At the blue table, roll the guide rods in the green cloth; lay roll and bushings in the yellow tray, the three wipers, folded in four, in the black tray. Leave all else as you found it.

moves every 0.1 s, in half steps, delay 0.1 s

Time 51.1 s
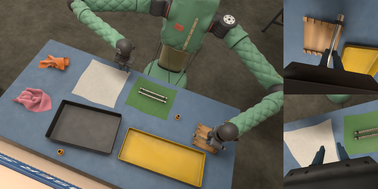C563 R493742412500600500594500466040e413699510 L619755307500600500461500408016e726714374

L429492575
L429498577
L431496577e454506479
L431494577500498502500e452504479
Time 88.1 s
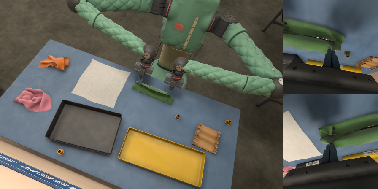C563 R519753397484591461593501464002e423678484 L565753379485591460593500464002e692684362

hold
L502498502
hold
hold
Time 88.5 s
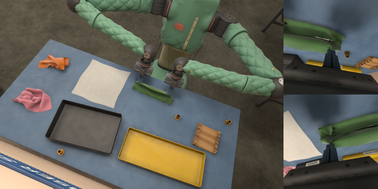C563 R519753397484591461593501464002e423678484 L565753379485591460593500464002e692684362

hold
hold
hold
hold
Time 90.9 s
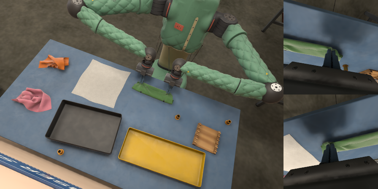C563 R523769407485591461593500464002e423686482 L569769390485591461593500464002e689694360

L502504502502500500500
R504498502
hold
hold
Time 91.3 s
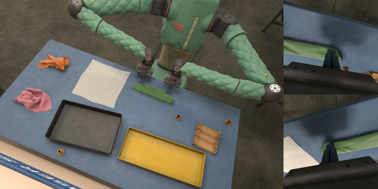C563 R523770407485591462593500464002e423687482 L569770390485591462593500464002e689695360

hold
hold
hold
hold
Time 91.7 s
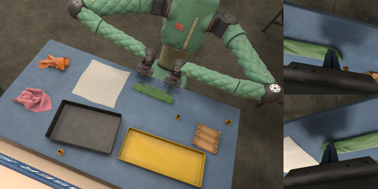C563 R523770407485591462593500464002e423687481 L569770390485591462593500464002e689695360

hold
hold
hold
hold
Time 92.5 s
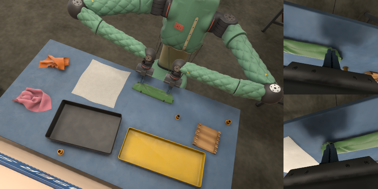C563 R523770407485591462593500464002e423687481 L569770390485591462593500464002e689695360

hold
hold
hold
hold
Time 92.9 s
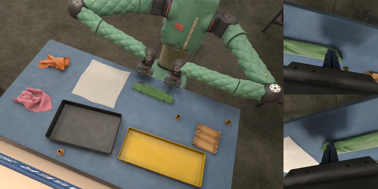C563 R523770407485591462593500464002e423687481 L569770390485591462593500464002e689695360

R502498500500500500528 L502498502500500500528
hold
hold
R502496502
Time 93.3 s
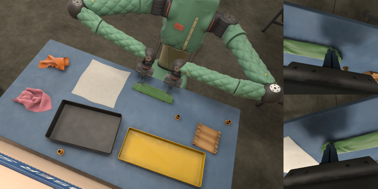C563 R523770407486591462593500464010e423687481 L569771390486591462593500464004e689695360

hold
hold
R502498502502500500500 L504498502
R502500506504500498500 L506498504504500498500
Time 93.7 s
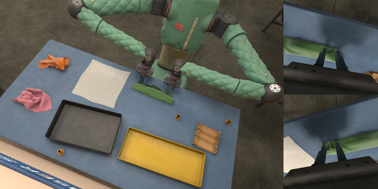C563 R523770407486591462593500464030e423687482 L569771390486592462593500464030e689695360

R504502512510500496500 L508502510510500496500
R504504522518500492500 L514504518518500494500
R504506530524500490500 L518506524524500490500
R506504536528500490500e500496502 L522504528526500490500e510506504
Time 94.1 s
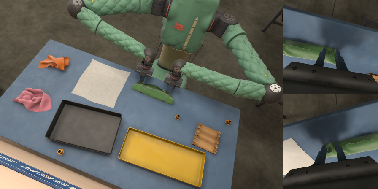C563 R523771410488594469593500464030e422687483 L570771392488594469593500464030e690696360

R508502536528500490500 L520502532526500490500
R508492534526500490500 L520494530526500490500
R502484532524500490500 L518486526524500490500
R496474520516500494500 L512474516516500494500
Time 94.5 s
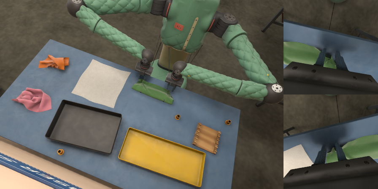C563 R524772417495599488593500464030e421686484 L574772398495599488593500464030e693696361

R492468510 L506468510508500496500
R492464506504500498500 L504464506504500498500
R492464506504500498500 L504464504504500498500
R490464506504502498500e498486514 L504464502504500498500
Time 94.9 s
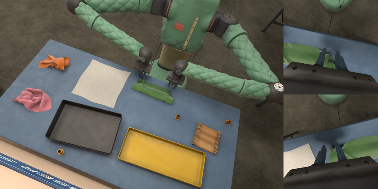C563 R522766420499600496593500464030e420684489 L576766401498600496593500464030e694694361

R492468506504500500500e498486510 L504466502504500498500
R494472504504500500500e498492506 L504472502
R496478504e502494502 L504478502502500500500
R498484502502500500500 L502484502502500500500
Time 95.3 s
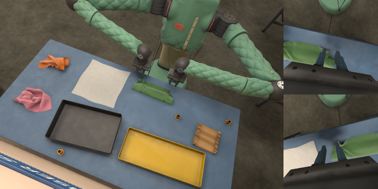C563 R520760421499600499593500464030e419681492 L576759401500600499593500464030e695691362

R500490502 L502490502
hold
R502496502
hold
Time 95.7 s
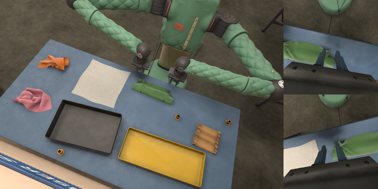C563 R519758421500600500593500464030e419680493 L576757401500600499593500464030e695690362

hold
R498496500500500500520 L500498500500504500540
R492494500 L494498498500512500540e490498498
R484492502 L486498496500522500540
R476490504 L480498494500530500540
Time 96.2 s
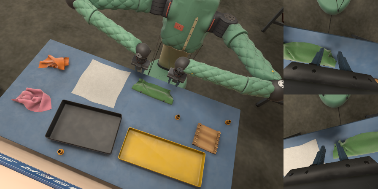C563 R518757421500600500593500464046e419680494 L575757400500600500591500458055e694689362

R472490504 L478500494500534500520
R472490502 L478500494500534500500
R472490502500498500500 L478500492500534500500
R474490502 L478500492500534500500
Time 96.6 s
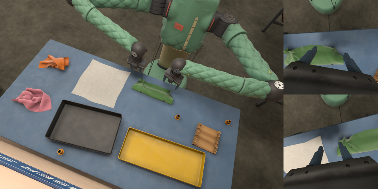C563 R512755421500600500593500464050e417681501 L570758399500600500578500437086e690690361

R474490504 L478498492500534500500
R472490504 L478498492500536500500e472502496
R472488502 L478500494500536500500
R472488502 L478500494500534500500
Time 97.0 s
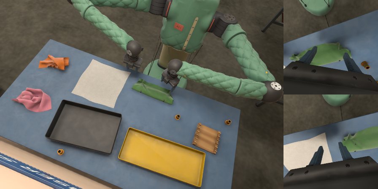C563 R505754421500600500594500465050e415683507 L565758396500600500559500419086e685691360

R472490502e496498520 L478500492500534500500
R472490502e496500520 L478500492500534502500
R474488502500498500500 L478500492500534502500
R474490502 L478498494498534500500
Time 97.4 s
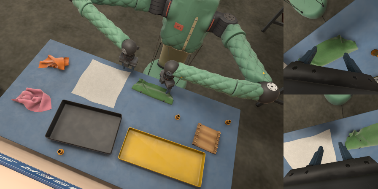C563 R499752421500600500594500465050e414683513 L559759394500600500536500407086e680691359

R472490502 L478498494498534500500
R472488504 L478500492500534500500
R472488502 L478500492500536500500
R474490502 L478498492500534500500e472502498
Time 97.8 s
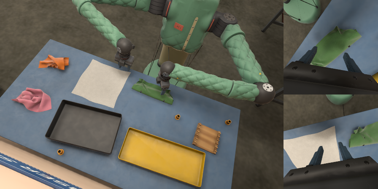C563 R492750422500600500594500466050e413685518 L554759393501600500511500401086e675692358

R474490502 L478498492500534500500
R472488504 L478500492500534500500
R472488504e498500516 L478500492500534502500
R474490502500498500500 L480500494500534502500
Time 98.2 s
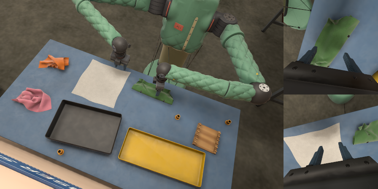C563 R486749422501600500594500466050e412686523 L549760391501600500485500401086e670693357

R478490502 L484498494500530500500
R484492502 L486498494500522500500
R490492502 L490498498498514500500
R494494500 L496498500498510500500
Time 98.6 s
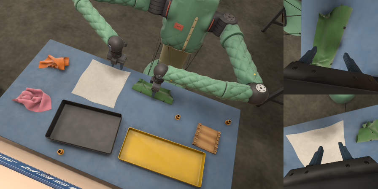C563 R481748422501600500594499466050e412686527 L545760389501600500466500406086e667694357

L500498500
hold
hold
hold
L502500502
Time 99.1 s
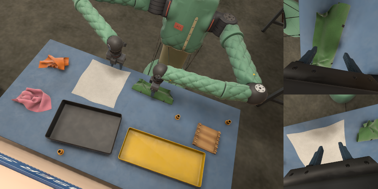C563 R480747422501600500594500466050e412686528 L544760389501600500463500407086e666694357

L502506502
L502514500
L504520500
L504524500502500502500
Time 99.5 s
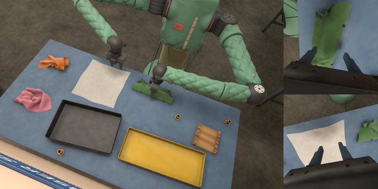C563 R480747422501600500594500466050e412686528 L544762389501600499463500407086e665695357

L502524500
L502522500e490514500
L502522502
L502522502
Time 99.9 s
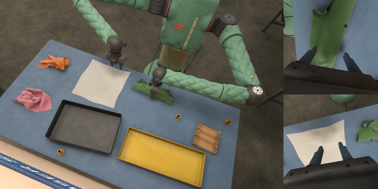C563 R480747422501600500594500466050e412686528 L544768389500600500463500407086e666698357

L502522502
L502516500
L502510500
L502506500
